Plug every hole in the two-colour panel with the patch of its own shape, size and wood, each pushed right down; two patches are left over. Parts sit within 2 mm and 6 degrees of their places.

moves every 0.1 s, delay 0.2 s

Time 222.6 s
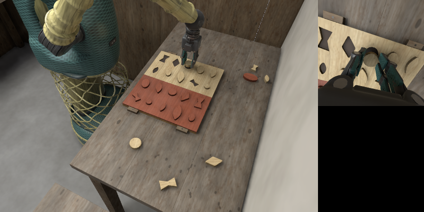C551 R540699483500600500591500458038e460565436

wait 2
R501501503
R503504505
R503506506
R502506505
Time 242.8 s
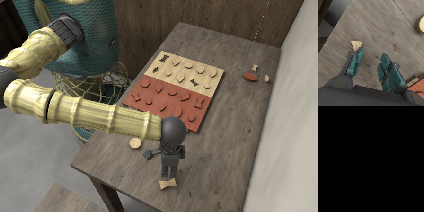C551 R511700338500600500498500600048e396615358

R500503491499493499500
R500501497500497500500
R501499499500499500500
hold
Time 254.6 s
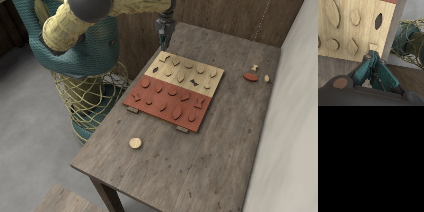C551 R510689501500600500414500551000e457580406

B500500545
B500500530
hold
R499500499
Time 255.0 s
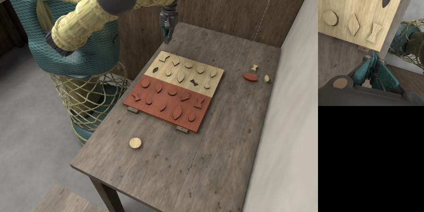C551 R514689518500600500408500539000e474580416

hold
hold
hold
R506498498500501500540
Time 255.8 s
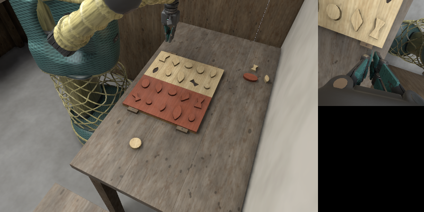C551 R517688519500600500407500538017e477580417

R546498485500502500500e510513497
R549499484500502499500e511513499
R549502484500502499500e513514501
R549503484500502499500e514514503
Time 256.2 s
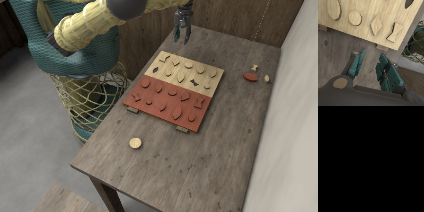C551 R535687513499600500409499541040e480585415

R549503485499502499500e515515504
R549504485499502499500e516515506
R549505485500502499500e516515507
R549505484500502499500e517516508
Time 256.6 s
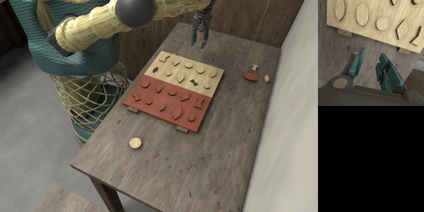C551 R557688506500600500410500543040e486592416

R549506484500502499500e518518509
R549507485500502499500e518518511
R548507485499502499500e519519513
R548508485499502499500e519520514
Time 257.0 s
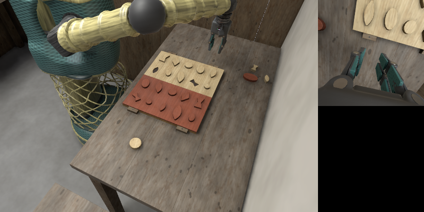C551 R578690499499600501411499546040e494600420

R549509485500502499500e520522516
R549510485500502499500e521524518
R548511485499502498500e521525520
R545512486499502498500
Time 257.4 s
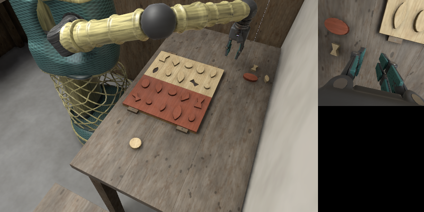C551 R600694492499600501413499549040e503609426

R541512488500502499500
R533511490500502499500
R525511493
R516508496499501499500
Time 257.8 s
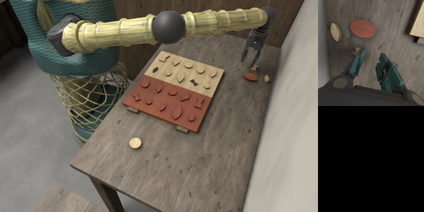C551 R620699486499600501414499551040e512621436

R510505498
hold
R501500500500500499500
hold
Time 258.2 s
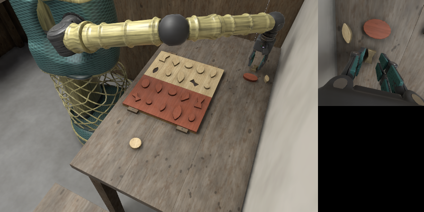C551 R628703483500600500415500553040e516627442

R500500501
hold
hold
hold
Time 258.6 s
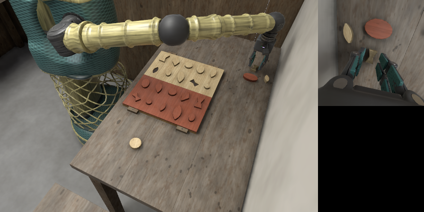C551 R628703483500600500415500553040e516627442

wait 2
R499504500
R499508500499501500500e500506497
R499510500
R500510501
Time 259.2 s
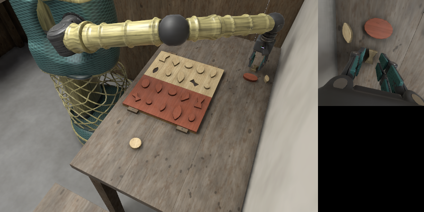C551 R628704483501600500415501553040e516627442

R500507501500500499500
R500504500
hold
hold
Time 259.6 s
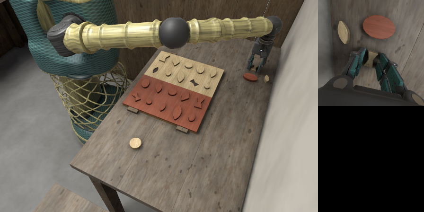C551 R628708484501600499416501554040e517629441

R500500501500500500460
hold
hold
hold
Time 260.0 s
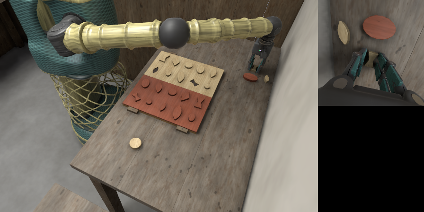C551 R628708484501600499416501554026e516629441

hold
hold
R500501500
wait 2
R500493500
R499485500500501500500
R495484498500505500500
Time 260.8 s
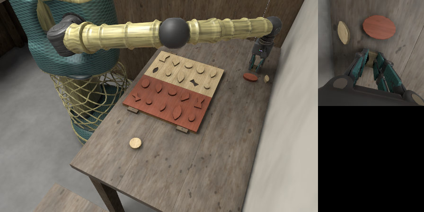C551 R628708484501600499416501554025e517630441

R490487496500509500500
R484490494500513500500
R479489493500516501500
R475489492501518501500e484481478
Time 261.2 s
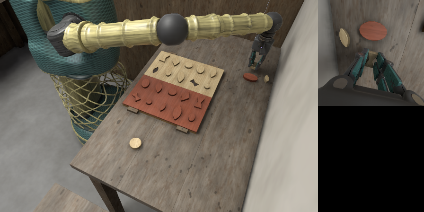C551 R625702482501600499421502562025e514625439

R474491491501518500500e483482476
R474493489500518500500e483481479
R474494490500518501500
R473495491500517501500
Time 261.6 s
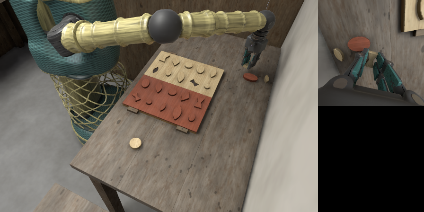C551 R614698478502600499441501581025e508616430

R473496491500517501500
R473496490500518501500
R473496491501518500500e481483484
R473497490500518500500e481486483
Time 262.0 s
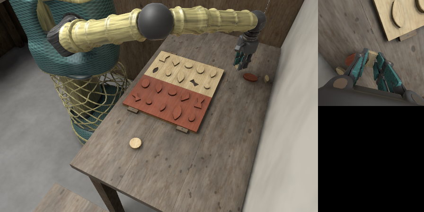C551 R602696474501600499465501594025e500606422

R473497490500518501500
R474498490500517501500
R474499491500517501500
R473499490500518500500
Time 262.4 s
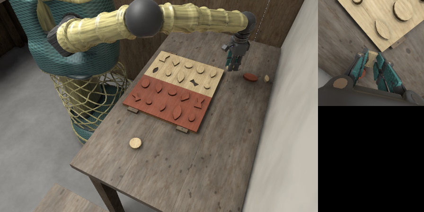C551 R590695469501600499492501600025e491599415

R473499490500518500500
R473499490500517500500e480487489
R473500491501517501500
R473501490501518501500
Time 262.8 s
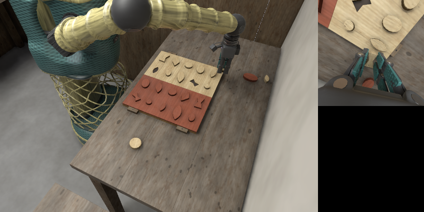C551 R578694465501600499519501598025e482591411

R474501490500518500500
R474501491500517500500e481487494
R473502491500517501500e481488493
R473503490500518501500e481488495
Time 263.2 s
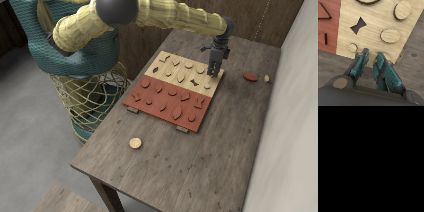C551 R567695460501600500545500589025e473585407

R474504490500518500500e482487497
R475505492500518500500e483488498
R477505492500517500500e486489500
R482505493500516501500e489490502
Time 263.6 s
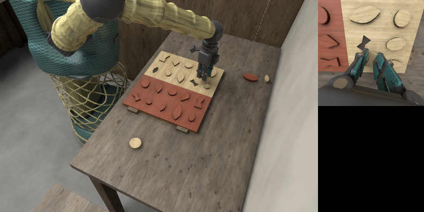C551 R555697456501600500567499574025e464579405

R487505495500515501500e493492504
R492504498499512500500e496494504
R495503499500508500500e498496503
R497501499500504500500e499498501
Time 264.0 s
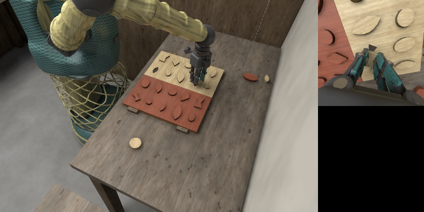C551 R548699453500600500583500555025e459575405

hold
hold
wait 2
R499502503
R498504506500499500500
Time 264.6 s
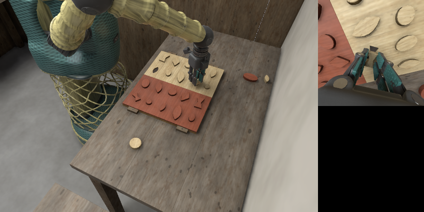C551 R546700453500600499586500551025e458574406

R498505506
R498506504500499500500
R499507502
R500508501
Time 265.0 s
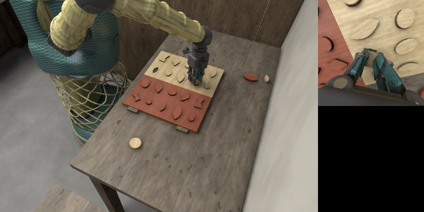C551 R546701455500600499586500552025e459574407

R500507500500497500500
R500505500500496500500
R500505500500502500500
R500506501500506500500
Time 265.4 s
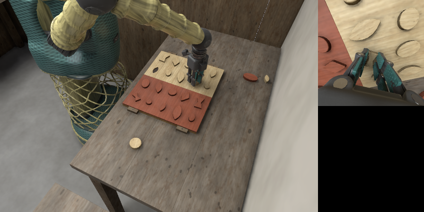C551 R546704455501600500584500554025e461575407

R500503501500503500500
R500500500500499500511
hold
Re500502498
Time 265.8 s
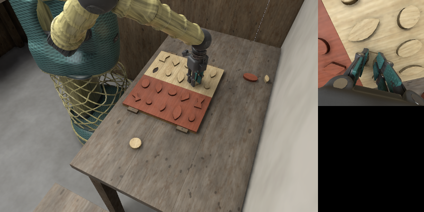C551 R546705455500600500586500552025e462574408

hold
R500499501
R500492501
R500486500500499500500
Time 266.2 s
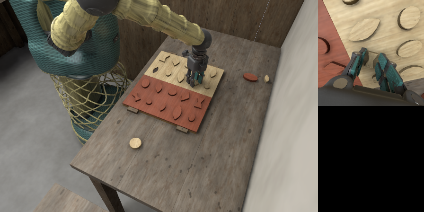C551 R546705455500600500585500552036e461575407

R500489500
hold
R501500500
R500499500500500500464
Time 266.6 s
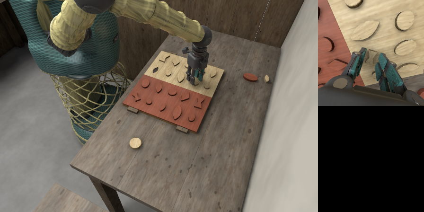C551 R545701455500600500585500553036e459574407

hold
R500500500
hold
hold
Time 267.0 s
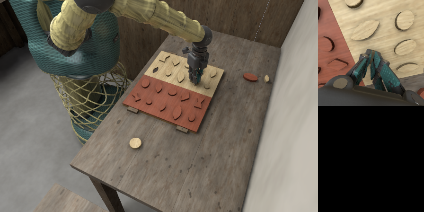C551 R546701455500600500585500553000e459574407

R500504500
R500507500
R500508501
R500507501e503503499
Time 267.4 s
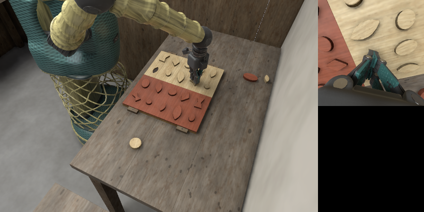C551 R546702455500600500585500553000e460574407

Re502503498
hold
hold
R499499500
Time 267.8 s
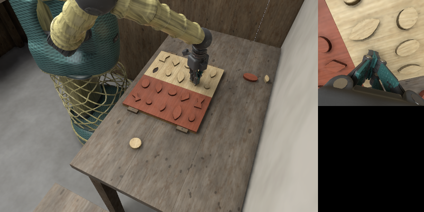C551 R546703455500600500585500553000e461575407

R500493500500499500530
R505490501500495500500
R511491502499491500500
R518494502499486501500e510510496
R522494502500483501500e513515494
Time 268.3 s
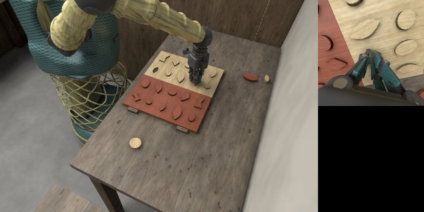C551 R546701455500600500583500556024e460575406

R524495502500482501500e514514497
R525495502499482500500e516514500
R526496503499482500500
R527496503500482500500
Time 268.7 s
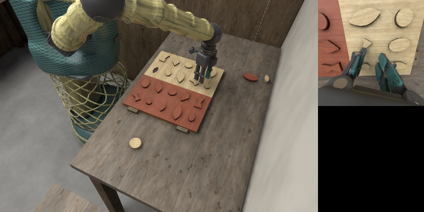C551 R555698456499600499567501574036e465580405

R526498503500482501500
R526498503499482500500
R526498503499482500500e518514504
R526498503499482500500e518516503
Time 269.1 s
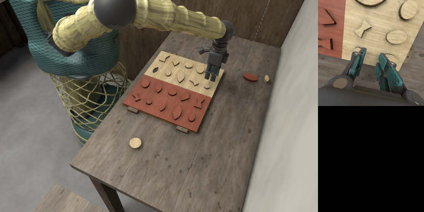C551 R567697457498600498544502590036e473586406

R527499502499482500500e518515505
R526499502499482500500e517514507
R526499503499482500500e516513508
R526500503499482500500e517514508
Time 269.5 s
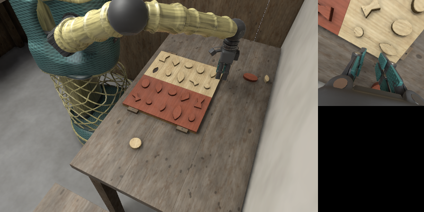C551 R579696458498600496518504598036e481592409

R526500503499482499500e516514508
R526500502499482499500e516514509
R526500503499482499500e516514510
R526501503499482499500e516514510
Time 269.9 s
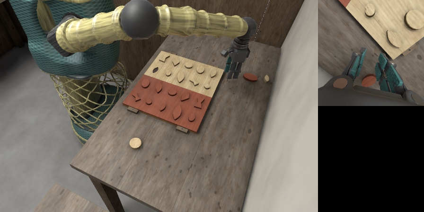C551 R591696459499600495490505599036e489599412

R526501502498482499500e516515510
R526501503498482499500
R526501503499482500500
R527501503499482500500
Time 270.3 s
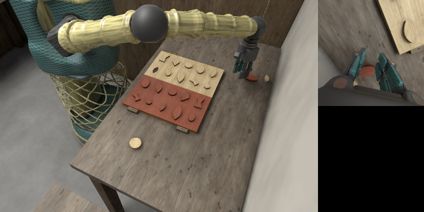C551 R602696460501600493462507592036e496606417

R526502503499482499500
R526503502499482499500
R526503503499482499500e514518512
R526503503499482498500e514519511
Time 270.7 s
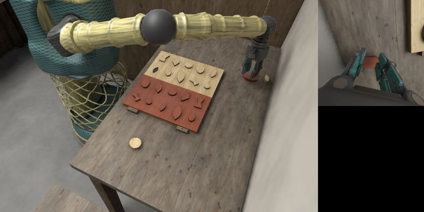C551 R614697461503600492438508578036e503612423

R526504503499482498500
R525504502499482499500
R524506503499482499500
R522506502499483498500
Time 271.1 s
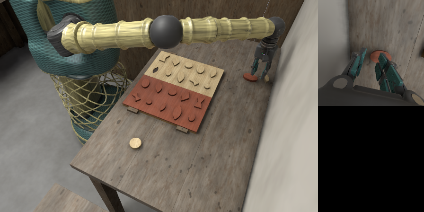C551 R626698463507600493419510558036e509621429

R517506502499483498500
R513505501500484499500
R509504501500488499500
R505503501499492499500
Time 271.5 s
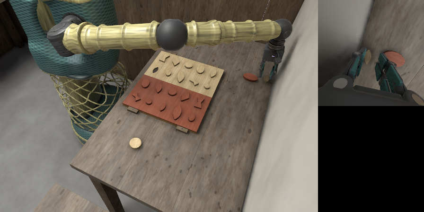C551 R635701463510599494407511534036e514628436

hold
R500500500
hold
hold
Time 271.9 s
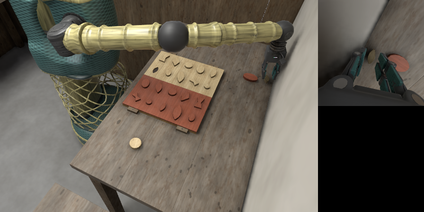C551 R638703464511599494403512521036e516630437

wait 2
R500504501
R500508501500499499500
R500511500e500506495
R500510499e500507496
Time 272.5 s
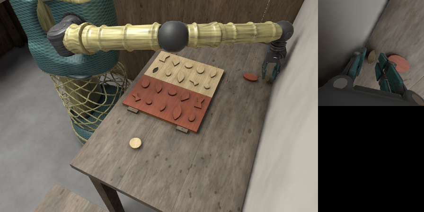C551 R638703464511599494403512522036e516631437

R500507500e501506498
R500503501e500502499
hold
hold
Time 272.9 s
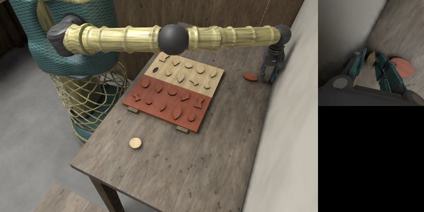C551 R638707464512599494403513521036e516633436

R500500501500500500464
hold
hold
hold
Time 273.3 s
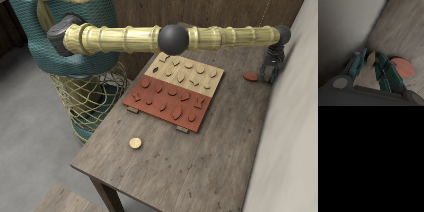C551 R638708464512599494403513521034e516633436

hold
R500500500
R500501500
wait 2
R500493500
R498485501
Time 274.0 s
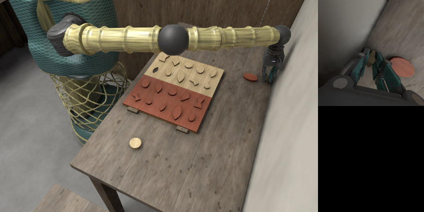C551 R638708464512599495403513521020e516633436

R489482502500501500500
R477485503500502500500
R465488503501502500500e480473471
R456488504501503501500e474472466
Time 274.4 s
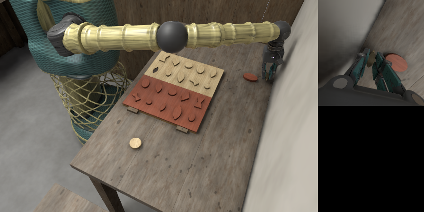C551 R635702465512599494403513522020e514629434

R450489506500503501500e472471467
R449491507500503501500e472472471
R448493507500503501500e471474474
R447494506501503501500e471476475
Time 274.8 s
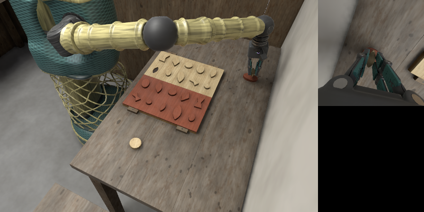C551 R615698467513599494404514526020e503616421

R446495506501503502500e472478477
R446496507500504502500e472480479
R446498507500504501500e473482482
R447498506500503501500e473482483
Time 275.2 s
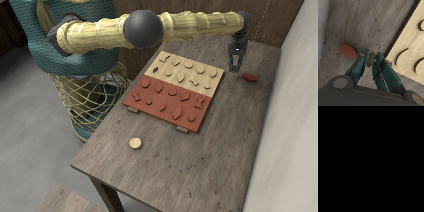C551 R592695469512599494406514530020e491605409

R446498507500503501500e473483484
R447498507500503501500e474485486
R447499507500503501500e474486487
R447500506501503502500e475487488
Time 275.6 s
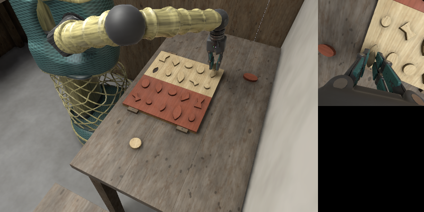C551 R568694472512599493407514535020e478596402

R447501506501503502500e476488489
R447501507500503501500e476488490
R447502508500504501500e477489491
R447502507500504501500e478490492
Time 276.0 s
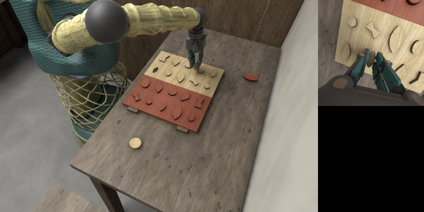C551 R545694475511599493409513539020e467590396

R448503506500503501500e479491493
R447504506500503501500e479492493
R450505507500503501500e482493495
R455506506500503501500e486494497
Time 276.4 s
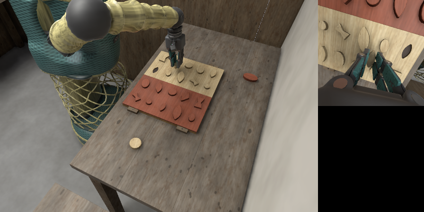C551 R521696477511599492411513544020e456585392

R464507505500503501500e490495498
R472506504500503501500e493496499
R481505503e497498500
R489503502500501501500
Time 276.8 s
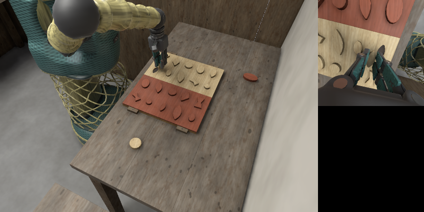C551 R503698479510599492413513548020e450582391

hold
hold
R500500500
hold
